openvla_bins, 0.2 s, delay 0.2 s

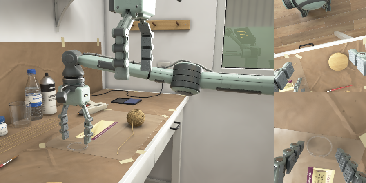R -193 141 769, -1 98 20, -91 -9 40, 74. L -3 -32 466, -1 98 20, -34 18 -92, 116. Camera 330, 1 -98 -20

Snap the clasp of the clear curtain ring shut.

128 131 128 128 128 128 163 128 128 128 128 128 128 255
